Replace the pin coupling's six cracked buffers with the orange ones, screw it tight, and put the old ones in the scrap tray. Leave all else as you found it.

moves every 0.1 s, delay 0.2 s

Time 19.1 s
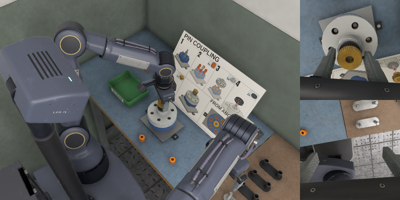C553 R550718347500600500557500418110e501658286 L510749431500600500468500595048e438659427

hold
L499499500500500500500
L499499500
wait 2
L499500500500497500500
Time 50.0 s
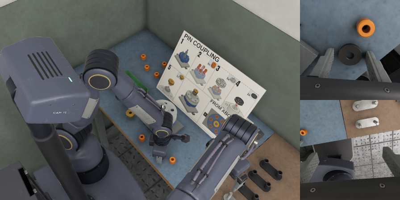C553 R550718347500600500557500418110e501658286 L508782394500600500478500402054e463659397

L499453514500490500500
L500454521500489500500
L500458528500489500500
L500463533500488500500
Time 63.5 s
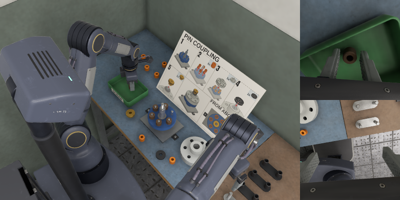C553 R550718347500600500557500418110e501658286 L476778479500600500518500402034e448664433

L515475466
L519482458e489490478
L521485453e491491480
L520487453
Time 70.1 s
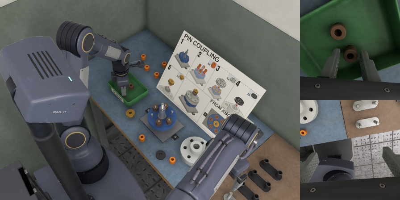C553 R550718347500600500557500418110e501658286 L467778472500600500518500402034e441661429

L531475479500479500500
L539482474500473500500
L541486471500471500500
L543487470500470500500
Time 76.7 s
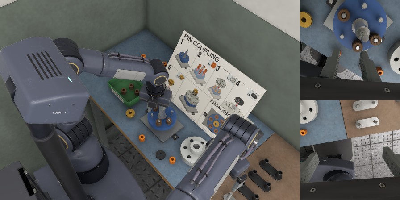C553 R550718347500600500557500418110e501658286 L504752423500600500595500467034e439653400

L500528499500501500500
L499518500
L499508500
L499502500
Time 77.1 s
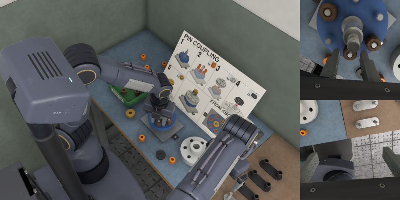C553 R550718347500600500557500418110e501658286 L506765420500600500594500466034e451655398

hold
L498499500500500500476
hold
L499499500
hold
L499500500
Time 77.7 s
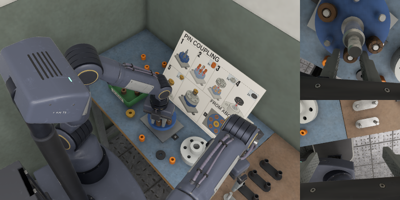C553 R550718347500600500557500418110e501658286 L506766420500600500594500465033e452656398

hold
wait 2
L499487500
L499475500
L497470501
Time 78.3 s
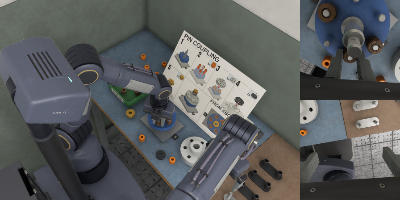C553 R550718347500600500557500418110e501658286 L506766420500600500594500465023e452656398

L494475503
L483485510500498500500
L470497519500496500500e475497511
L461506526500495500500
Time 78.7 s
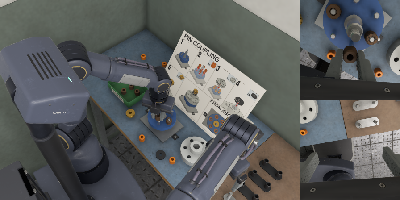C553 R550718347500600500557500418110e501658286 L505756421500600500594500465023e443654399

L457511532500494500500
L460514538500493500500
L464514542501493500500
L471514546501493500500
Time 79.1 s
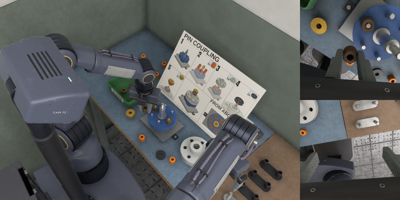C553 R550718347500600500557500418110e501658286 L488758434501600499596499474023e430653408

L478516549501493500500
L484523545501493501500
L488532538501493501500
L493533524500495500500
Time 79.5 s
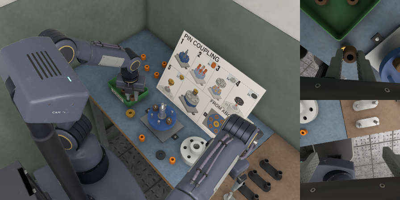C553 R550718347500600500557500418110e501658286 L478764451501600499598499483023e433654412

L496530512500497499500
L498521504
L499513500501499500500
hold
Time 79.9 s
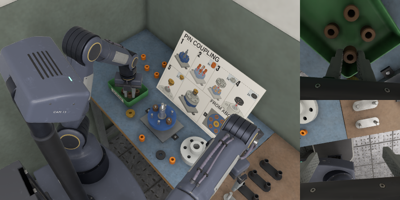C553 R550718347500600500557500418110e501658286 L475777463500600499600500490023e449659420

hold
hold
L499500500500500500511
hold
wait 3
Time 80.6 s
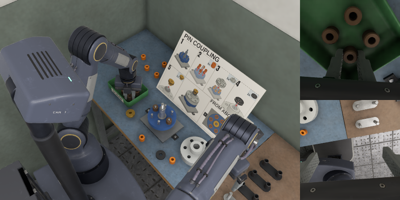C553 R550718347500600500557500418110e501658286 L475781463500600500600500491023e452660421

hold
hold
hold
hold
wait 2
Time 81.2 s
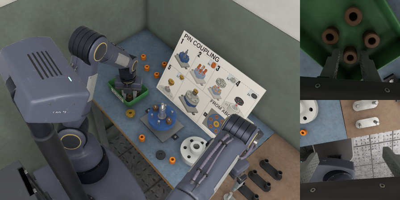C553 R550718347500600500557500418110e501658286 L475781463500600500600500491034e452660421

hold
L500487499
L501474498500504499500
L506466494500519499500
L511465489500535500500
L517467486500545500500
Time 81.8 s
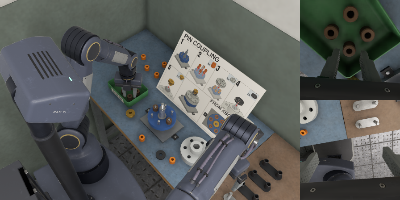C553 R550718347500600500557500418110e501658286 L475774463501600500599499485034e447658419

L520471483500550500500e480497496
L521475481500552501500
L522476480500551500500
L522478480500550500500
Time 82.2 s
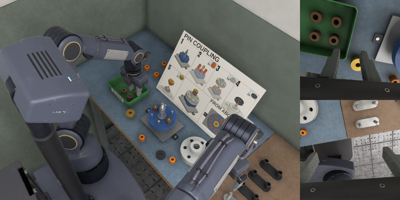C553 R550718347500600500557500418110e501658286 L484759455500600500559500420034e434655416

L523480479500552500500
L525485478500552500500
L525492477500551500500
L523506479500551500500
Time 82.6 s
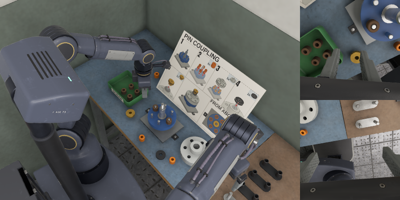C553 R550718347500600500557500418110e501658286 L494751447500600500488500401034e432655416

L518519484500548499500
L511529490500536499500e524503501
L504532496500520500500
L500527498500509500500
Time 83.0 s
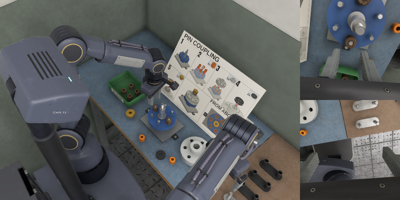C553 R550718347500600500557500418110e501658286 L502756440500600500432500427034e438656417

L498518500500502499476
L499508500500500499500
hold
hold
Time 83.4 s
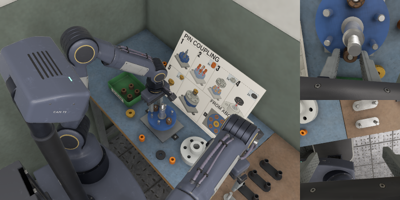C553 R550718347500600500557500418110e501657286 L503766439500600500423500436032e446657417

hold
hold
L499488499
L499477499
L499473500
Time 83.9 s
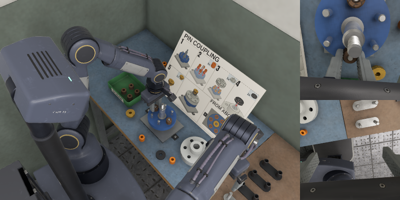C553 R550718347500600500557500418110e501657286 L503765439500600500423500436023e445657417

L498474502499499500500
L492484510500498500500
L485494519500495500500
L477505529500490500500
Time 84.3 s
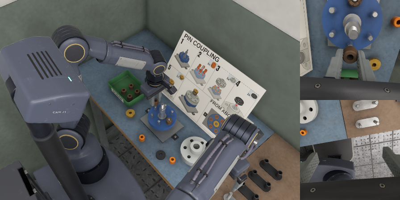C553 R550718347500600500557500418110e501657286 L502755441501600500424500435023e438656417

L472512536500486501500
L471514539500484500500
L471515540500483500500
L471514539501483500500
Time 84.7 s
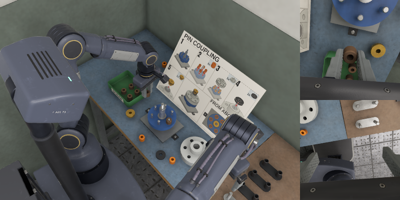C553 R550718347500600500557500418110e501657286 L493758454500600499435500424023e436656420

L470515540501483500500e509505510
L471516538500483500500e513507511
L471518539500483500500
L473522535501484501500
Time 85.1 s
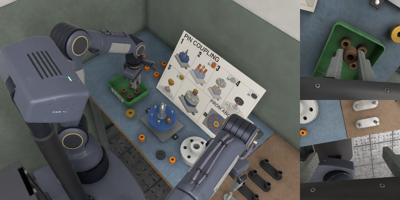C553 R550718347500600500557500418110e501658286 L479766473501600499459500409023e440659425

L477525530501485500500
L484524520500489500500
L491520511500493500500
L496514504
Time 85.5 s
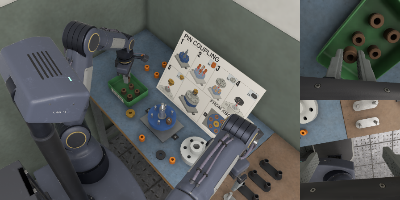C553 R550718347500600500557500418110e501658286 L470775485500600499478500402023e445663432

L498510501
hold
L500501499
hold
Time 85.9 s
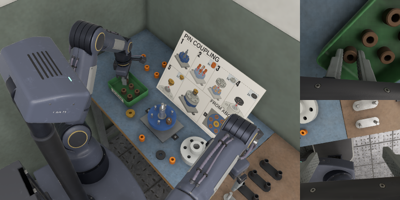C553 R550718347500600500557500418110e501658286 L469781487500600500482500402023e448666437

hold
L500500499500500500511
hold
hold
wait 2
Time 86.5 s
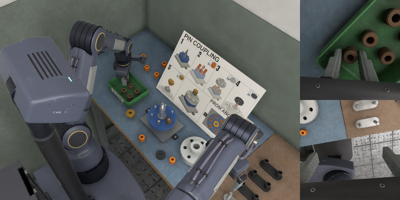C553 R550718347500600500557500418110e501658286 L469781487500600500482500402034e448666437

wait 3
L499488499
L501475498
L506465490500502500500
L513462481500504500500
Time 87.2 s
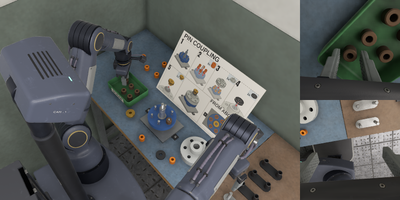C553 R550718347500600500557500418110e501658286 L469778487500600500482500402034e447666436

L519464473500507500500
L524466467500510500500
L526470464500511500500
L527471463500512500500
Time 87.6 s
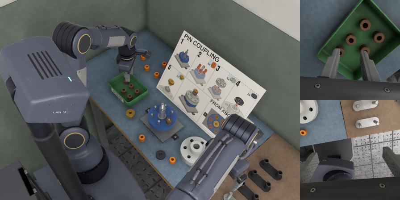C553 R550718347500600500557500418110e501658286 L477761476500600500472500404034e437659425

L527472462500512500500
L527474463500511500500
L528476462499511500500e499496490
L529477461499511500500
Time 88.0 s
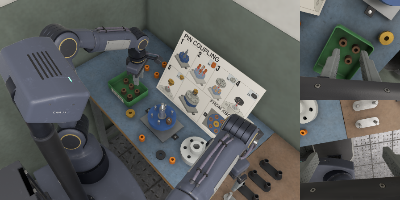C553 R550718347500600500557500418110e501658286 L489749461500600501456501410034e431656419

L530480459500511500500
L529483459500511500500
L530489459500511500500
L531497458499511500500
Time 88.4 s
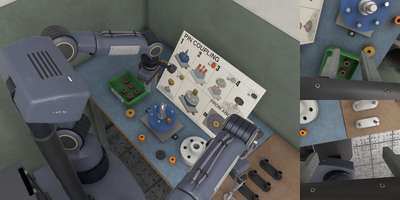C553 R550718347500600500557500418110e501658286 L501740443500600500442500419034e433655416

L529510460499511500500
L525524465500511499500
L517537475500510499500
L510544484500508500500
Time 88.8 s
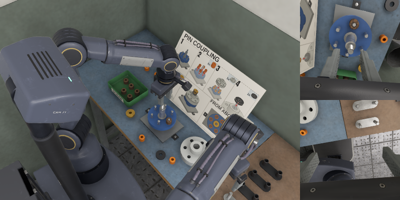C553 R550718347500600500557500418110e501658286 L513743428499600500431500428034e440655413

L504543492499505500500e527506496
L501534498499502499500
L499524500500501499500
L498516500
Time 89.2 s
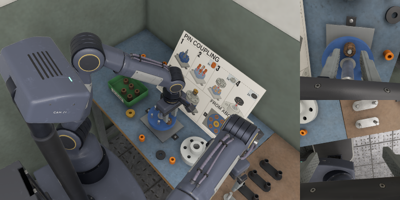C553 R550718347500600500557500418110e501658286 L517762422500600500424499436034e455658411

L499508500
hold
hold
L499499500500500500476
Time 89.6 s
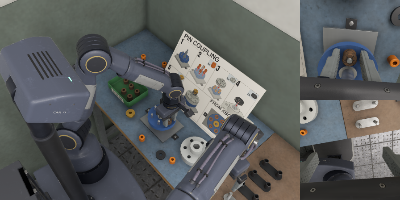C553 R550718347500600500557500418110e501658286 L517767422500600500423500436034e457659411

hold
hold
hold
hold
hold
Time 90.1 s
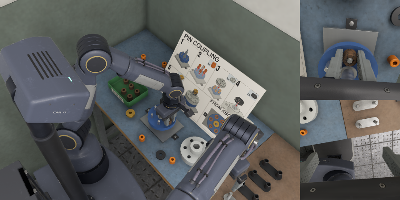C553 R550718347500600500557500418110e501658286 L517767422500600500423500436023e457659411

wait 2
L499488500
L499475500
L498462501500499499500
L497453502500497500500
L493449505500494500500
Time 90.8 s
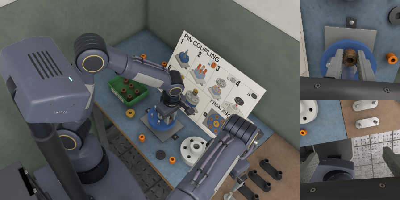C553 R550718347500600500557500418110e501658286 L517760422500600500423500436023e451657411

L489451509500492500500
L482457517500491500500
L475468525500490501500
L468484532500490501500
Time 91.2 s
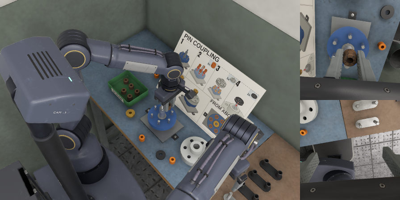C553 R550718347500600500557500418110e501658286 L514738425501600500430501429023e439655413

L465501535500490500500
L465513535500490500500
L466520534500490500500
L467525532501490500500
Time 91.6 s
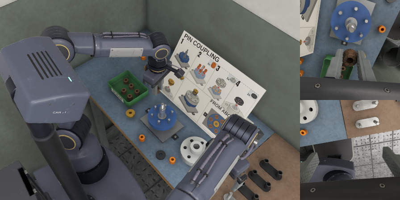C553 R550718347500600500557500418110e501658286 L502733438500600500440500420023e430655416

L468528532501490500500
L470529530500490500500
L470530530500490500500
L469530530501490500500e509501503
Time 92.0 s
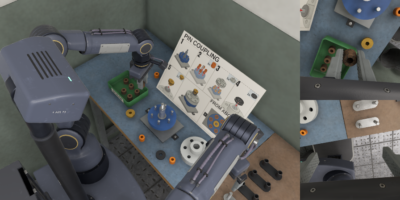C553 R550718347500600500557500418110e501658286 L489744452500600500452500412023e424656418

L469530530501490500500
L470529530500490500500
L471531529500490500500
L473534527501491500500
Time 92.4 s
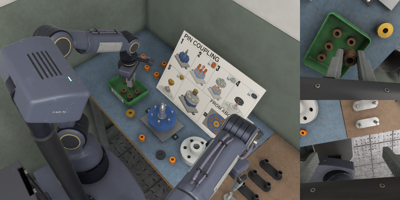C553 R550718347500600500557500418110e501658286 L476757466500600500466500406023e428656420

L476536523501492500500
L482532516500494500500
L490526509500497500500
L496518503501499500500
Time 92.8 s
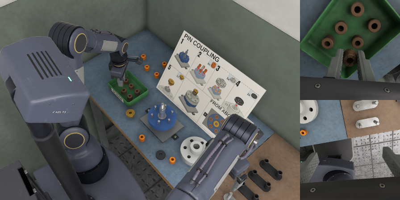C553 R550718347500600500557500418110e501658286 L464772477500600500480500402023e438660427

L498511500
L499505499
hold
hold
